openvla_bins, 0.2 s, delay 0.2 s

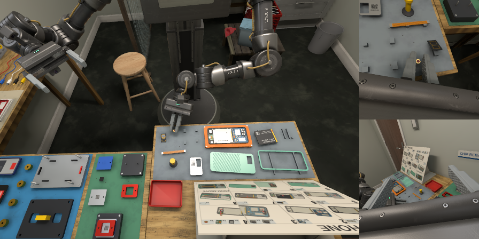R -321 -125 487, 79 53 -30, -61 69 -40, 110. L -23 40 743, -22 96 17, -94 -26 22, 13. Camera 675, -6 -52 -85

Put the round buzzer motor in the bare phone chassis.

128 128 128 128 128 128 255 128 128 128 128 128 128 16
